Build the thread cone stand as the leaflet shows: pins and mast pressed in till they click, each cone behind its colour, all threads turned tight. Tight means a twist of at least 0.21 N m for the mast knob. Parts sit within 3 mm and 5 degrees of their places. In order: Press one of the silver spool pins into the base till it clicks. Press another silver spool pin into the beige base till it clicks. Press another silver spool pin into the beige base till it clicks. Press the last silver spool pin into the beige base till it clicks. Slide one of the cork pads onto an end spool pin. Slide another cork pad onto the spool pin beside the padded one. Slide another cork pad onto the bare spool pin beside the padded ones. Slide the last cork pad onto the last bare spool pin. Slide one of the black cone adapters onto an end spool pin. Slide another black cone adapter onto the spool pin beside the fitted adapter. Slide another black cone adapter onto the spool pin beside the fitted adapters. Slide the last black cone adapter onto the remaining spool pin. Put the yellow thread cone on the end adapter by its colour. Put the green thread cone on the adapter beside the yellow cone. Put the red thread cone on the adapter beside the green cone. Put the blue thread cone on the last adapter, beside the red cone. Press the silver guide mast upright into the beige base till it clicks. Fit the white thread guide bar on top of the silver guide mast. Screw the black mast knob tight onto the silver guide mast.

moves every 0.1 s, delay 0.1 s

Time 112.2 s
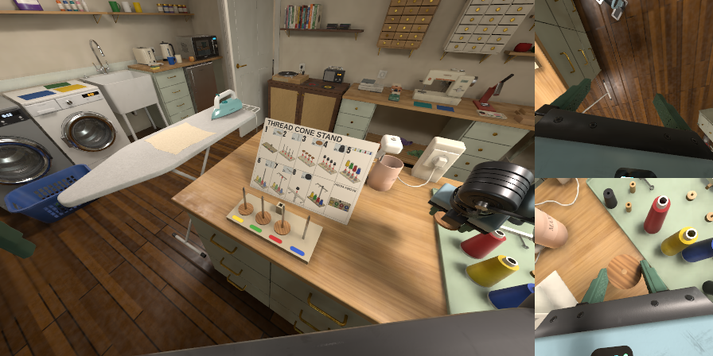C542 R617606321541587529558500418056e642551243 L392570273500600500414500448110e351546216

R448498509500493500500
R448498508500493501500e484493541
R448498506500493501500e482491541
R448497506500493500500
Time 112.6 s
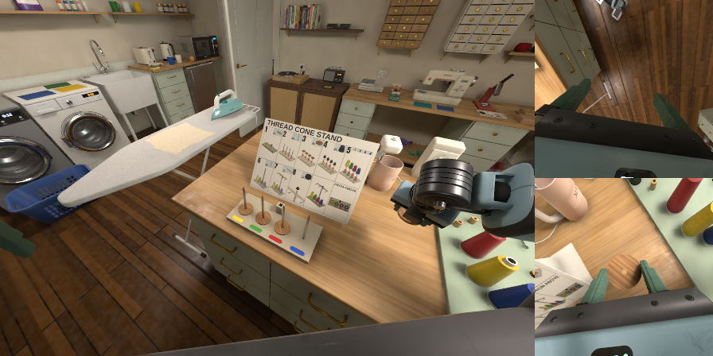C542 R594605325537587533566500425056e637549261 L392570273500600500414500448110e351546216

R447498505500493500500
R447497504500493500500
R447498503500493500500
R447498502500493501500e465495537
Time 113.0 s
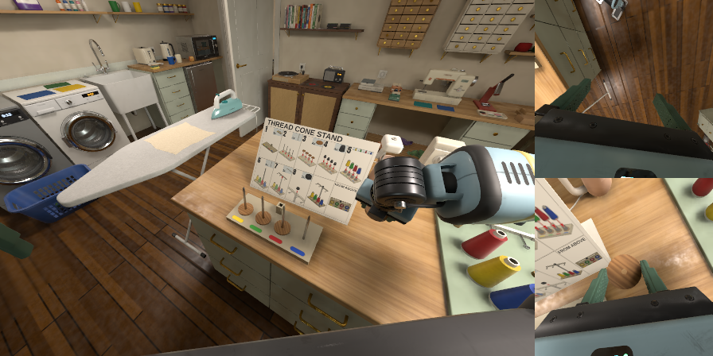C542 R571604327534586537574500432056e626546279 L392570273500600500414500448110e352546216

R447498502500492501500e462494534
R447497502500492500500e458496533
R448498501500493500500e457499530
R450499501500494501500e458500525
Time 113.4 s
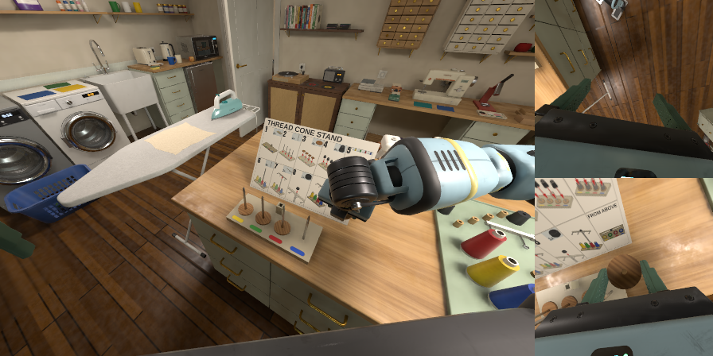C542 R547603328530587540581500441056e609545296 L392570273500600499414499448110e351545216

R454500500500494501500e461500520
R466505500500495500500e470502514
R480508500500497500500
R491506500
